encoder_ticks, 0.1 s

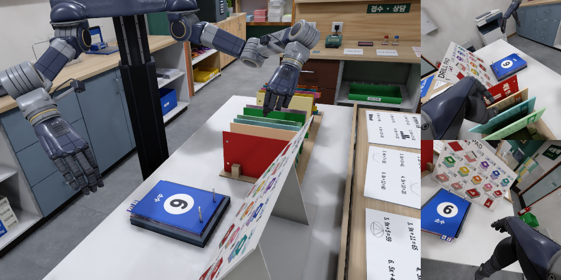R joints 19 76 -49 43 63 -70 -23, 710 -159 188, 0 0 -100, 81 58 0, 96, tips 15 -12 123, 21 106 124, 4 106 125, -13 107 122, -28 104 102. L joints 51 73 -51 53 89 -92 -40, 572 353 203, -17 -20 -97, -76 65 0, 3, tips 15 -33 124, 16 -60 126, 6 -43 74, -10 -40 66, -21 -39 60. Torso joints 574. Base. Camera 1318 5 562, -85 19 -48, 25 97 -6
2265,2909,1494,2537,2767,1246,1783,96,15,-12,123,21,106,124,4,106,125,-13,107,122,-28,104,102,2631,2884,1467,2648,3056,1007,1598,3,15,-33,124,16,-60,126,6,-43,74,-10,-40,66,-21,-39,60,574,0,0,2048

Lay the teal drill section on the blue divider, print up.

2265,2909,1494,2537,2767,1246,1783,96,15,-12,123,21,106,124,4,106,125,-13,107,122,-28,104,102,2629,2888,1471,2579,3053,1007,1544,3,15,-33,124,16,-60,126,6,-43,74,-10,-40,65,-21,-39,60,574,0,0,2048
